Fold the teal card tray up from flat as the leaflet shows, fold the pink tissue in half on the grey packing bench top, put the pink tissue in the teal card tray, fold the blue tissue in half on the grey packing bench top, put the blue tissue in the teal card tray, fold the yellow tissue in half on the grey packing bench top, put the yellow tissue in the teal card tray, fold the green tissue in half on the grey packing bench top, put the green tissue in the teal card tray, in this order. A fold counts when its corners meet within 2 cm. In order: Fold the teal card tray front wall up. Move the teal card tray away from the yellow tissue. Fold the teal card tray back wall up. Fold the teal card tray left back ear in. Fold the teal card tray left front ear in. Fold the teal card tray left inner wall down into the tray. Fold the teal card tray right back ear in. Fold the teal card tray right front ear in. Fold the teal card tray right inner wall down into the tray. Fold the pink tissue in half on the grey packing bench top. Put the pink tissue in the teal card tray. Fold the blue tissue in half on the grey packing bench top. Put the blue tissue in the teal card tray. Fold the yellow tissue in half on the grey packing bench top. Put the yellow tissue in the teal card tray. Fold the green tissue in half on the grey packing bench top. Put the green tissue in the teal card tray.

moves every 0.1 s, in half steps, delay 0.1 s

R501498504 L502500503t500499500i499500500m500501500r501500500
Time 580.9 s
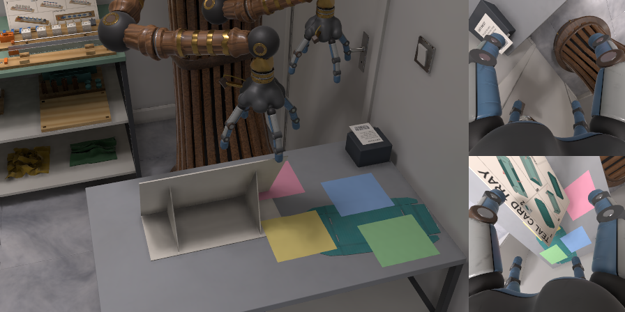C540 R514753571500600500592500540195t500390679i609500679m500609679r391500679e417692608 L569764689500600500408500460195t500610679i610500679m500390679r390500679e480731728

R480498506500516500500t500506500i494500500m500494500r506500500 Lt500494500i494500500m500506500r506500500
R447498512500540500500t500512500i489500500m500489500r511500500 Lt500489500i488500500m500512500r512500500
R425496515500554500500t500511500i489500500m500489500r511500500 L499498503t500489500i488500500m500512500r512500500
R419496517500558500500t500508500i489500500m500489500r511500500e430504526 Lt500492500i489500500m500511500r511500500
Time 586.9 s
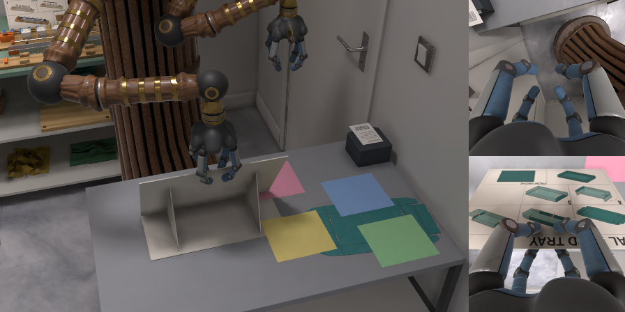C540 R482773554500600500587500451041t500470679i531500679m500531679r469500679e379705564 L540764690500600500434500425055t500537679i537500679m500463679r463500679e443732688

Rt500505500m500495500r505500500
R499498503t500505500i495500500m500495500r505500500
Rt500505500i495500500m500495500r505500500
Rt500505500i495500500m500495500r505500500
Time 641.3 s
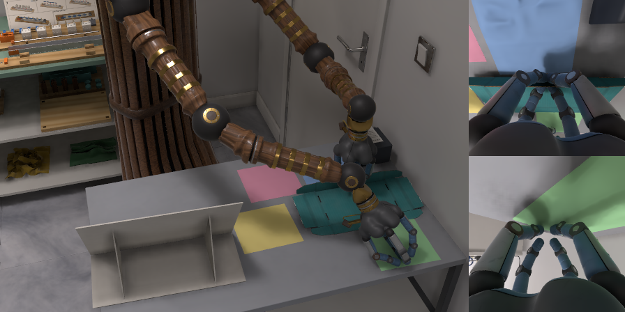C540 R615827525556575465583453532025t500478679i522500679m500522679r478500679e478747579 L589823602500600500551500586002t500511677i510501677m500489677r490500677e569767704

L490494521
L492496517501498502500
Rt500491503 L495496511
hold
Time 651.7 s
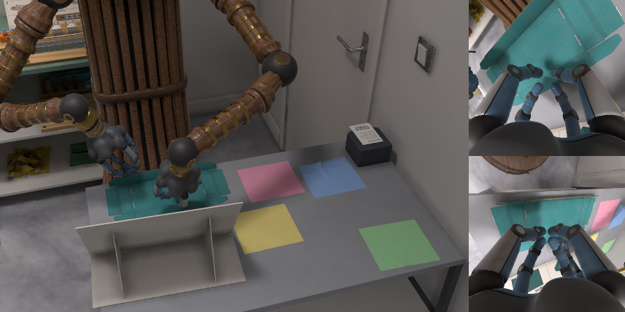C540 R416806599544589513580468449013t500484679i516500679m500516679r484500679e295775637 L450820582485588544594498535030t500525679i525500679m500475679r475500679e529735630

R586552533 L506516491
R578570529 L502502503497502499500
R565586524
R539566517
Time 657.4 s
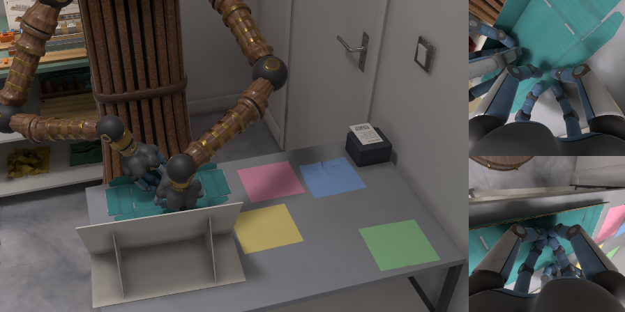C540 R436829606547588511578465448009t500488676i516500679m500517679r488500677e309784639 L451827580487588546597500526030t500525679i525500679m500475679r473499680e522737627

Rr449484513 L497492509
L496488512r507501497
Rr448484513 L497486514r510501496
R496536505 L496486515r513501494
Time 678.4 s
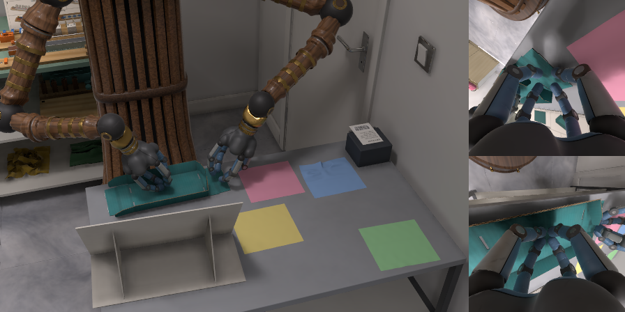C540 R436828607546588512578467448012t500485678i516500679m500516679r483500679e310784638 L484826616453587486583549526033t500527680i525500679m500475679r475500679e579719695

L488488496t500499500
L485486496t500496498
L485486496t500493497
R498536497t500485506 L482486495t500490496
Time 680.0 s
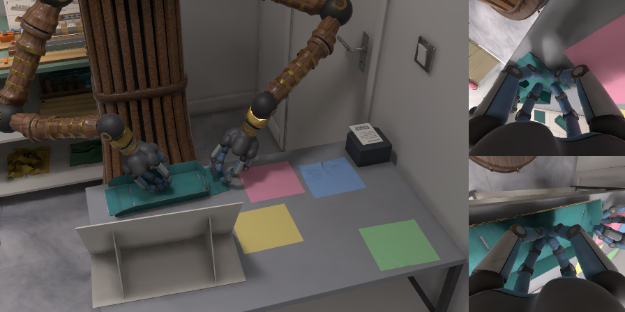C540 R436828607546588512578466448012t500485678i516500679m500516679r484500679e309784639 L485828617452587485583550525027t500521677i525500679m500475679r475500679e579719697

Rt500486506 L482502495t500504502
L485502496t500503502
L485494496
L485486496
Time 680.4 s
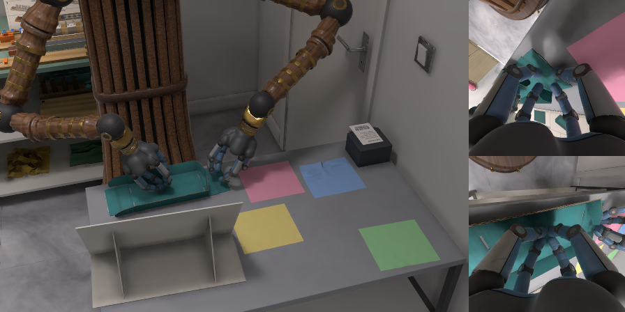C540 R436828607545588512579467448012t500485678i516500679m500516679r484500679e310784638 L484827616453587485583549526031t500526679i525500679m500475679r475500679e579719695

L485484496t500498500
L485484496t500495499
Rr463488511 L482484495t500492498
L478484493t500489496
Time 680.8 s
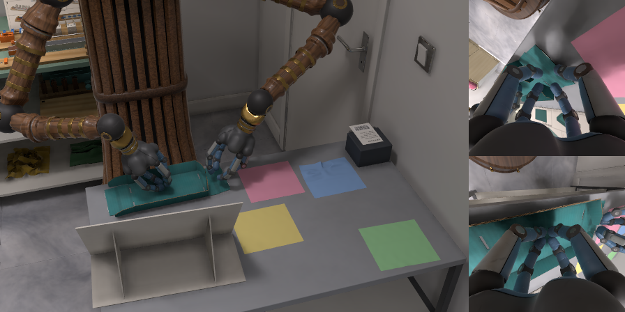C540 R436828607546588512578467448012t500485678i516500679m500516679r484500679e310784638 L482824616453587486583549526039t500533682i525500679m500475679r475500679e579718695

L475486493t500486495
L470490492t500483493e498500487
L464494491t500481492
L459498489t500479491
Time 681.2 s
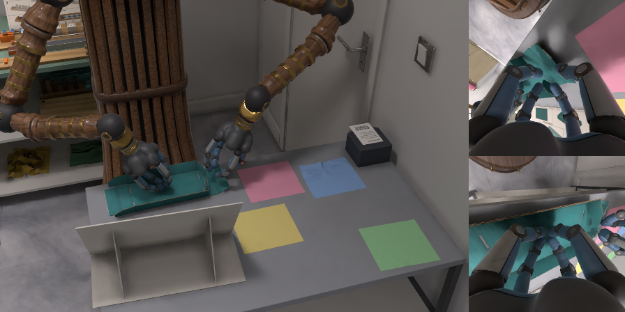C540 R436828607545588512579467448012t500485678i516500679m500516679r484500679e310784638 L481821616454588486584548526041t500536683i525500679m500475679r475500679e579716692

L453502488t500479491
Rr463489511 L453506488t500483493
Rr463489511 L467504491t500495498
L477498494t500500501
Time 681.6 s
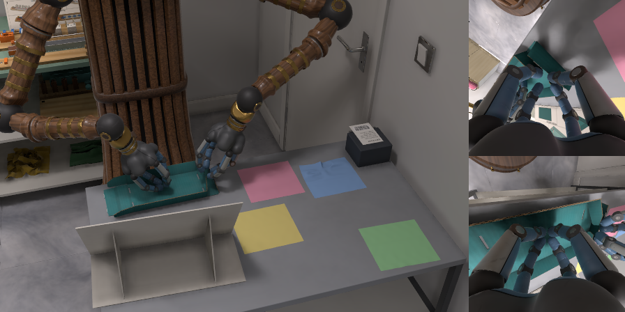C540 R435828606546588512578467448012t500485678i516500679m500516679r484499679e309784638 L474821613453587486584549525019t500514674i525500679m500475679r475500679e577719687

L483498497t500503502
L494498499t500507503
R503534501r463490511 L521486505t500509504
R503534501 L543476514t500508503
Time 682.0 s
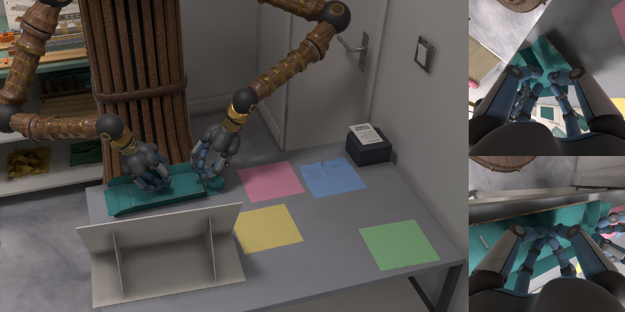C540 R435828606545588512578467448012t500485678i516500679m500516679r484499679e309784638 L470820612452587485583550525022t500516675i525500679m500475679r475500679e576720686

L553492517t500505502
L547514516
L528516510
Rt500487507
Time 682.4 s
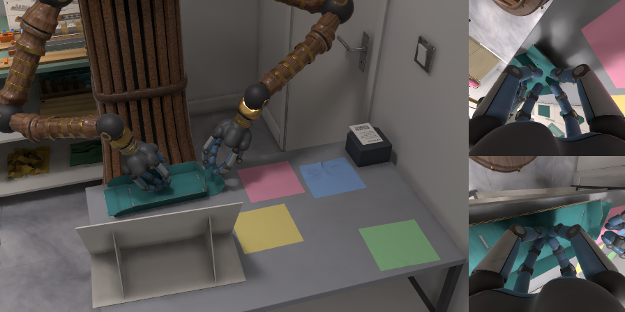C540 R435828606545588512578467448012t500484678i516500679m500516679r484499679e309784638 L479818615452587485583550525029t500524679i525500679m500475679r475500679e580716695

Rr463491511 L500502500
hold
Rt500487506 L500504500
L502520499e498506494
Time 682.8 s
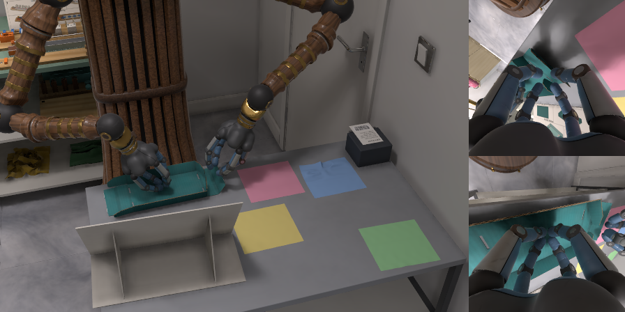C540 R435828606545588512579467448011t500485678i516500679m500516679r484500679e309784638 L482820616452586485583550525030t500524679i525500679m500475679r475500679e580716696

L500536500
L488534496
L474522491
L467512491
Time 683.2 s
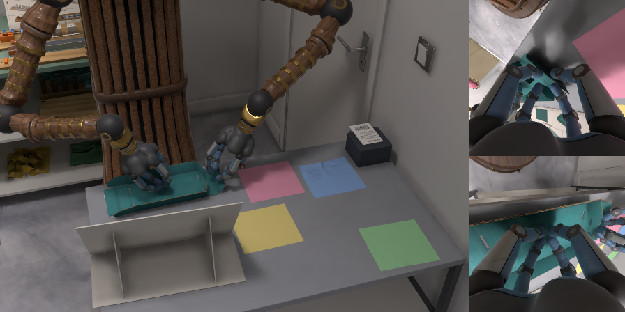C540 R435828606545588512579467448012t500485678i516500679m500516679r484500679e310784638 L482825616452586485583550525030t500524679i525500679m500475679r475500679e579719694

L467502491
Rt500486506 L478492493502500496500
L486486497503500491500
L486484497506500481500
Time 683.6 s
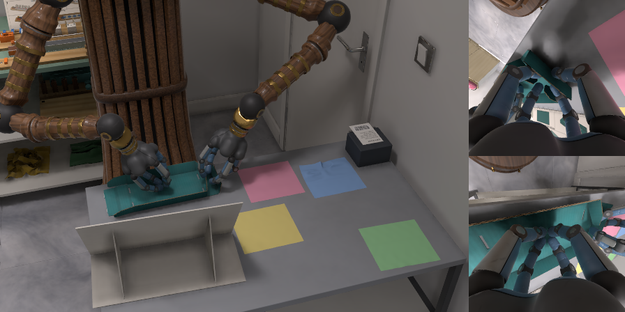C540 R435828606545589512579467448012t500485678i516500679m500516679r484500679e310784638 L476826614453587486583549526033t500527680i525500679m500475679r475500679e577722689

Rr463491511 L482484495508500470500t500496499
L479486495513500459500
L475486493515500451500t500495498e442480363
L473486492517502447500t500494498e423516366
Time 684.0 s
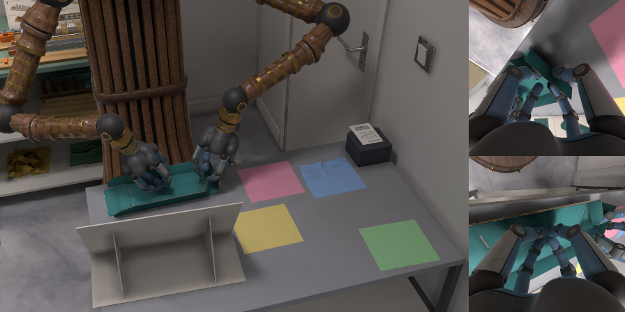C540 R435828606545589512579467448012t500485678i516500679m500516679r484499679e310784638 L474824614469595491590533528033t500528680i525500679m500475679r475500679e572717673

L469486490516500445500t500494497e407552379
Rt500487506r463492511 L467488491515500448500e398548383
L466488489513500455500i500501500
L482482495505500482500e450476437
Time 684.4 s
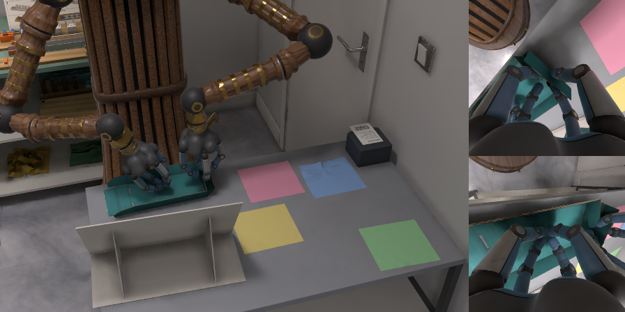C540 R435828606545588512579467448012t500485678i516500679m500516679r484500679e310784638 L469821612511599504595489529030t500525679i525499679m500475679r475500679e554723647

L507474503494500516500t500496498e536442517
L526470509487500538500e589442580
L535472512486500543500t500498499e598474617
L540478512488500542500e593498640
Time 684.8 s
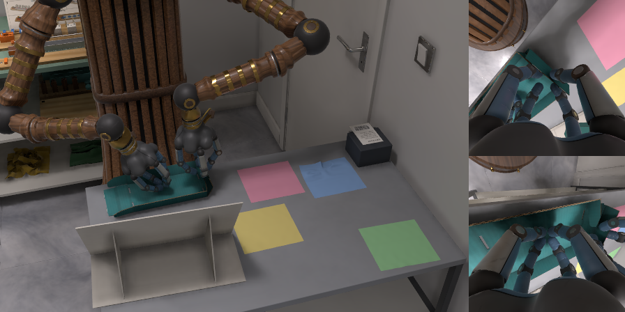C540 R435828606546588512578467448012t500485678i516500679m500516679r484500679e310784638 L468817612510599503595489529028t500522678i525500679m500475679r475500679e557715647

L540482512488500542500t500502501e581510650
L541484513488500542500t500503502
L545490515488500542500
L552496515488500542500
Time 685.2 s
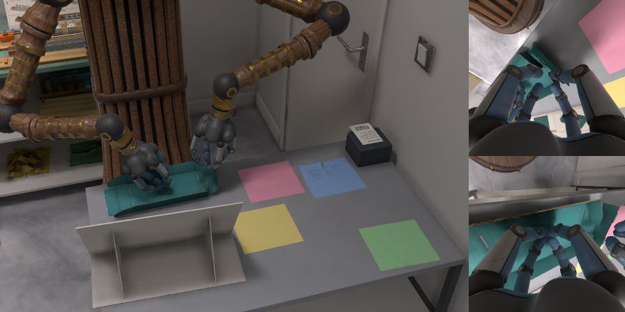C540 R435828606545588512578467448012t500485678i516500679m500516679r484500679e309784638 L476812614476597493593525528028t500523678i525500679m500475679r475500679e575716677

L556500518488500542500
L553512517497486541500t500495500i496500500m500505500r505500500
Rr463493511 L544538511520452537500t500495498i493500497m500508497r507500497e493548592
L532560507544426533500t500498500i499500500m500502500r501500500e486552553
